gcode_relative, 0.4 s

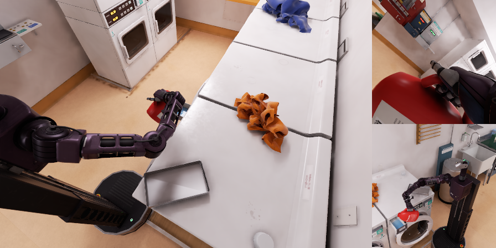R 544 -198 84, 17 35 -92, 18 91 38, 0, tips 55 80 67, 19 31 53, 4 30 46, -9 29 42, -23 29 48. Camera 65 -646 805, 48 27 -84, 47 -88 -2

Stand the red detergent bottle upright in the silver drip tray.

G91 G1 X0.0 Y0.0 Z0.0 A0.0 B0.0 C0.0 S0.3
